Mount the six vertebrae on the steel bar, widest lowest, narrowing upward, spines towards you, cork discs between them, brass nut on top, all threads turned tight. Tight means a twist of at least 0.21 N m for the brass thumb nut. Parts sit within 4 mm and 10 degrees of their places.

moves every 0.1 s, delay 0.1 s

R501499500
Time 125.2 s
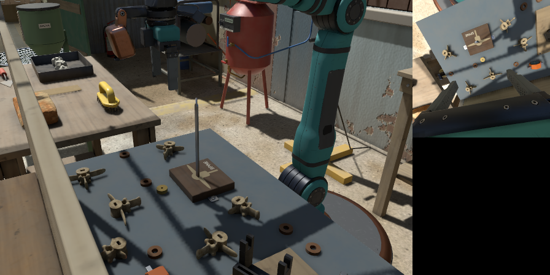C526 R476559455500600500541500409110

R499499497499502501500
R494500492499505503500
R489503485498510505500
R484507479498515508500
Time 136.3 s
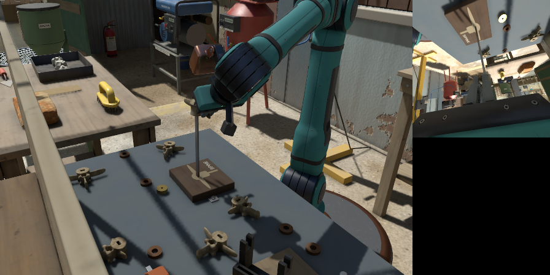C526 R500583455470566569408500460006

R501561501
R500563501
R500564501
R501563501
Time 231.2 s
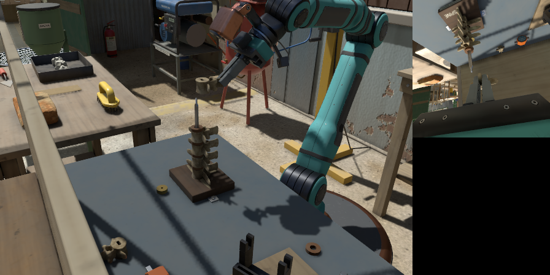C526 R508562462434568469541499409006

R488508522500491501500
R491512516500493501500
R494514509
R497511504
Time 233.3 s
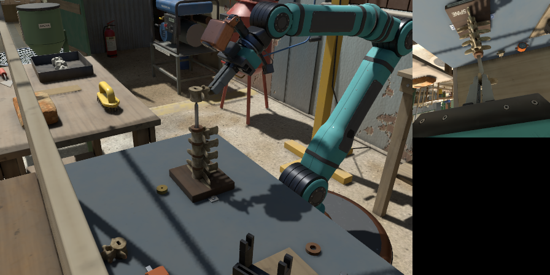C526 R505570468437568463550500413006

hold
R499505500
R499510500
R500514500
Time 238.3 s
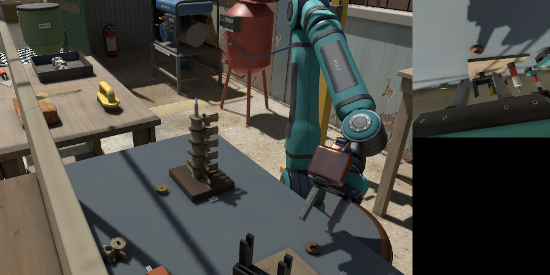C526 R557619397447563444572500431048

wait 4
R501498501
hold
hold
R501499501
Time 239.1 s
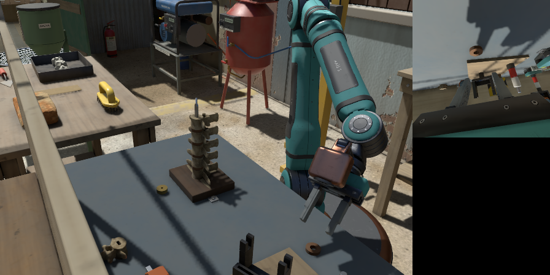C526 R557619397447563444573500431048

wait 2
R501509501
R501519501
R502528500
R502532500
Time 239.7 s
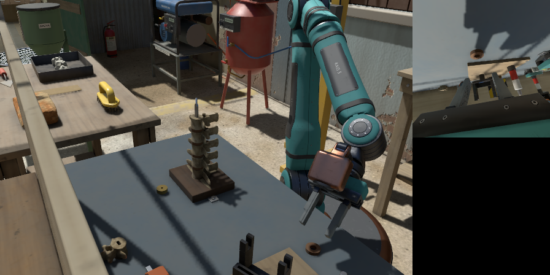C526 R557623397447563444573500431048

R501530500
R501526501
R501517501
R501511501
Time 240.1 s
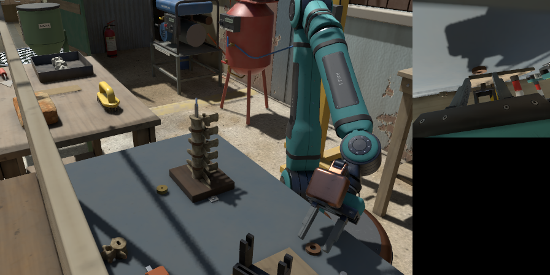C526 R558632397447563443573500431048

R501506501
hold
hold
hold
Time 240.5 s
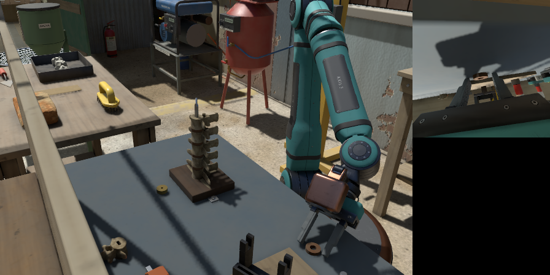C526 R558634397447563444573500431048

R500499500500499500496
hold
hold
R501499501500500500496
hold
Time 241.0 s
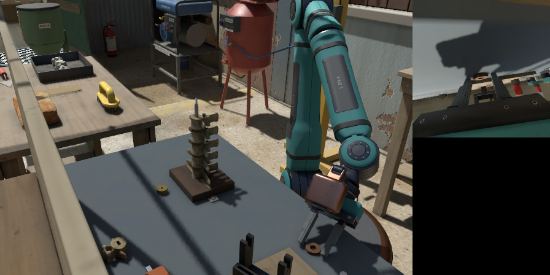C526 R557634397447563443573500432040

R501498501500500500496
hold
R501499500499500500496
R501499500
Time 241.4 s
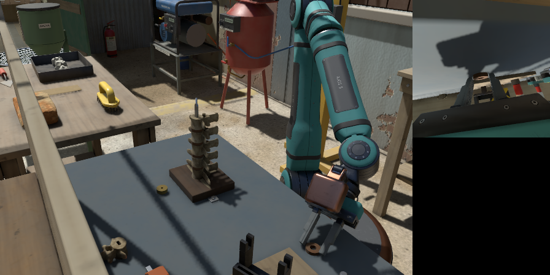C526 R557634397447563443573500432032

R501499500500500500496
hold
R501499501500500500496
hold
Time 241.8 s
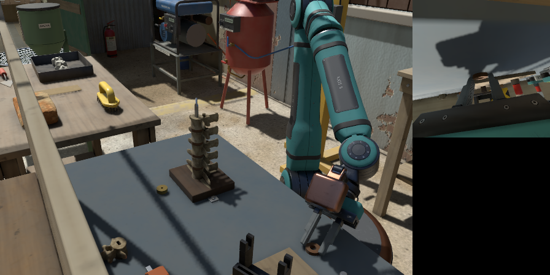C526 R558634397447563443573500432031

hold
R501499500500500500505
hold
hold
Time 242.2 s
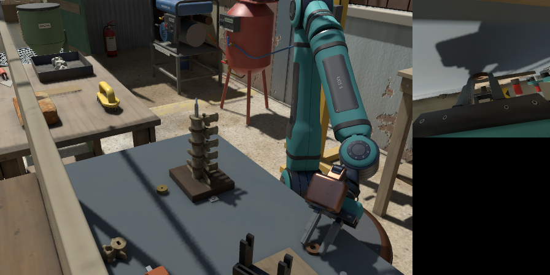C526 R558634397447563443573500432031

hold
R500489502
R498478503
R492463510
R485453517
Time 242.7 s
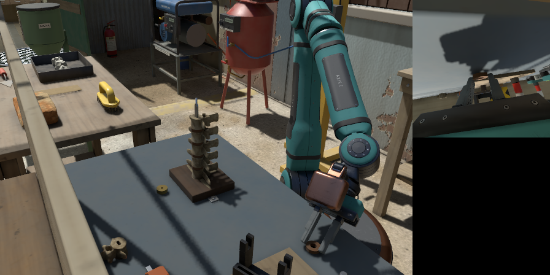C526 R557630397447563443573500432031

R478446525
R473444530
R469444533500499501500
R467445535
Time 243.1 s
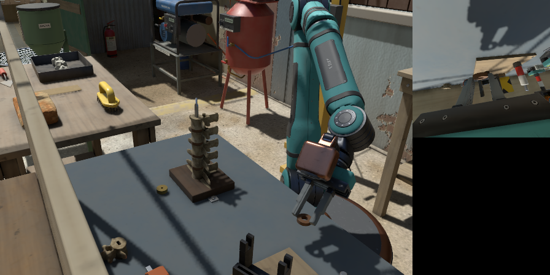C526 R550614405448563443573499432031

R466447537500499501500
R465449539
R464451540
R463452540500499501500
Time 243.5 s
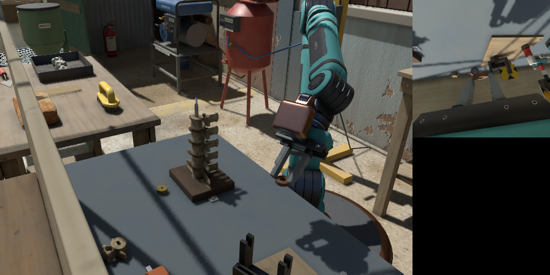C526 R538597417448563442574499433031

R463455539
R464459538
R465462537
R465466536500500501500
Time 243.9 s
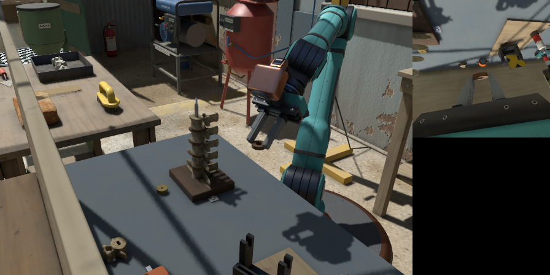C526 R526583429449563442575499434031

R465468536
R465472536
R465473536
R464477536501499500500
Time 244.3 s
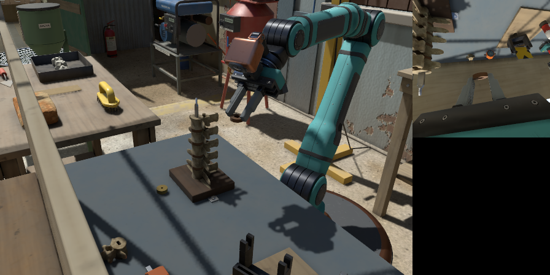C526 R515572441449563441575499434031

R464479536
R464484535
R466488534
R469494531
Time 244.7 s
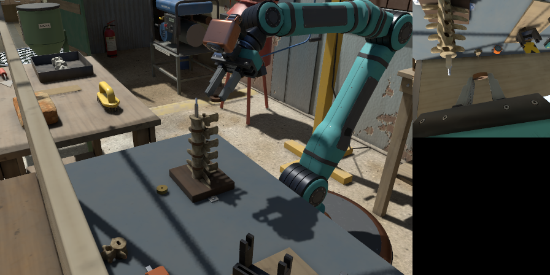C526 R503566452450563441576499435031

R474501527
R480507521
R488510513
R494511506
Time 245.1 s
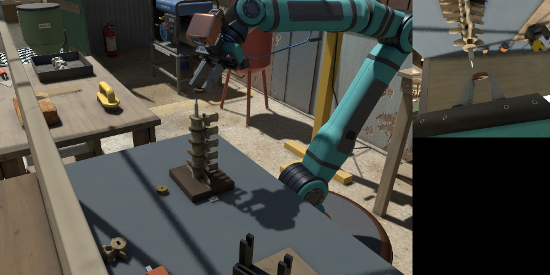C526 R495566460450563441576500435031

hold
hold
hold
hold
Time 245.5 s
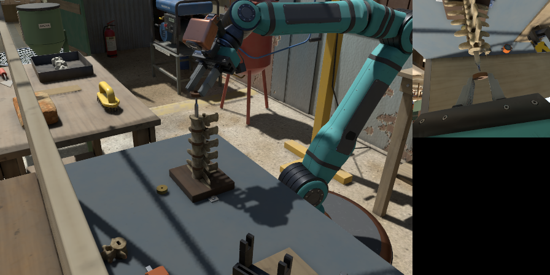C526 R494568461450563441576500435031

hold
R500505500500499501500
R500511500
R500518500
R500522500
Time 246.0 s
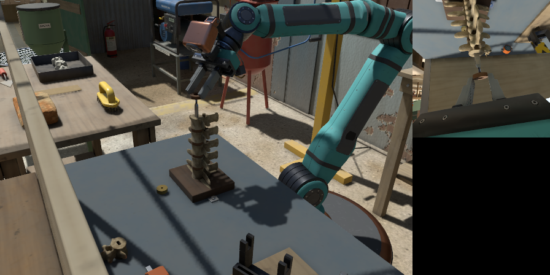C526 R494571461450563441576501436031

R500524500
R501524500
R501521500
R501517501
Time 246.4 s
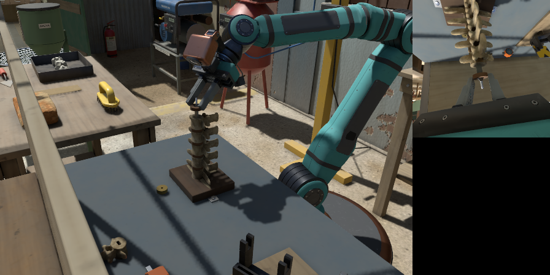C526 R494579461449563441576501436031

R500512501
R500507500
R500504500
R500501500499500500511
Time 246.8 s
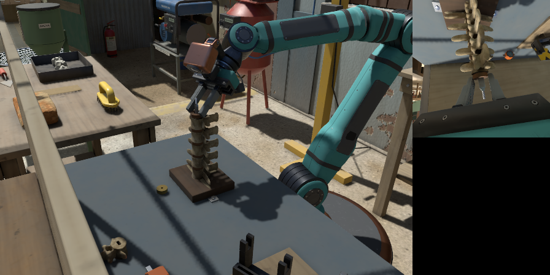C526 R494582461449563441576501436031

hold
hold
hold
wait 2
R506494506
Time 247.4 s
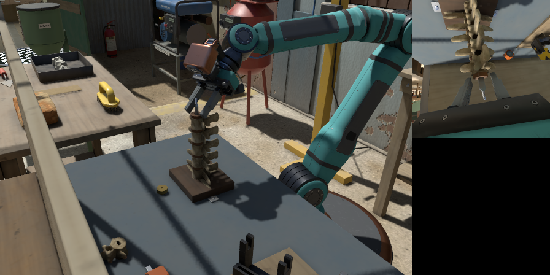C526 R493583461449562440576500436042

R511487512501499500500
R515477516501497499500
R514470515501495499500
R508465509501493499500
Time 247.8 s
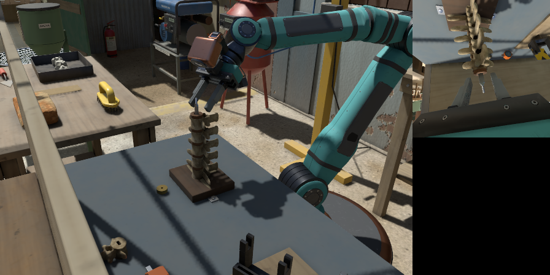C526 R497577465451563439578500438042

R501463500502492499500
R492463489502491498500
R484466479502490498500
R477473470502489498500
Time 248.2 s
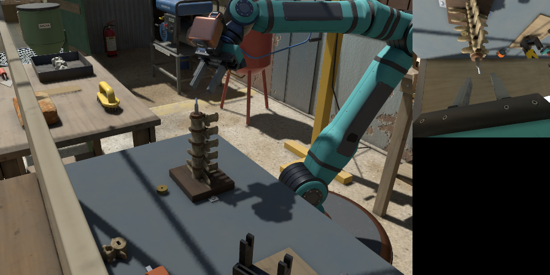C526 R496565463458565437584500445042

R471481463502488498500
R467492458503486499500
R465501455503485499496
R463512453503484499500
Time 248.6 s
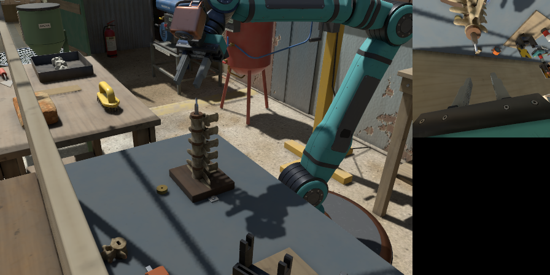C526 R486561450469568434591501458038

R462520452503483498496
R462529452503482498500
R463535453504481498496
R466540455504481499500
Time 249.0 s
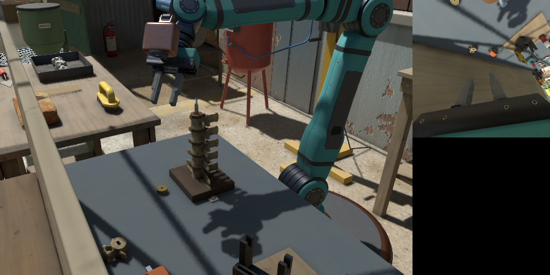C526 R474570434484572432597500477030

R468543457504481499496
R469547460504481500500
R470550462504482500496
R472553464504482500500
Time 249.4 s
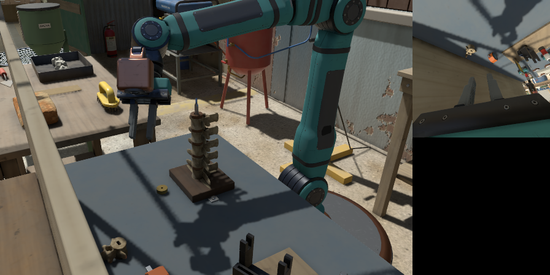C526 R463585420499575434600500498022

R473554465504483500500
R475555467504483500500
R477555469504484500500
R480551474503486501500
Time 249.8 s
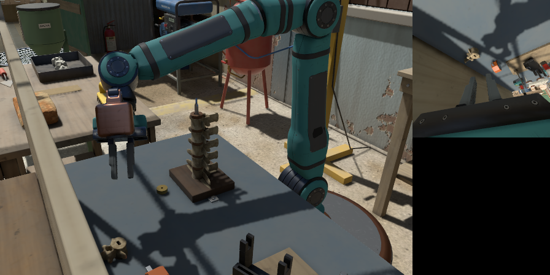C526 R455603409511578439598500517022

R484544479502489501500
R489533485501492501500
R493523491501495500500
R496513495
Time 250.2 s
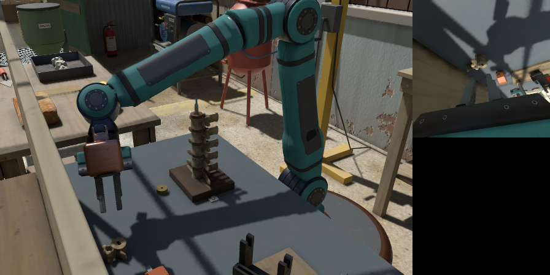C526 R450616403517580442596500528022

hold
hold
hold
hold
R500508501
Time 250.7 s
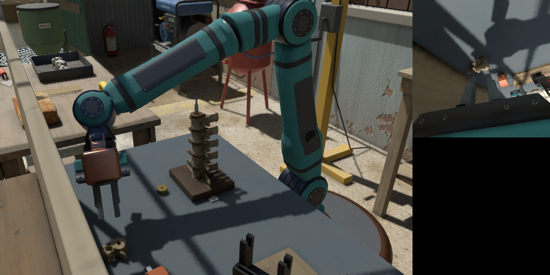C526 R450617402518580442596500529022

R500518501500500501500
R500528501
R501531501
R501528501
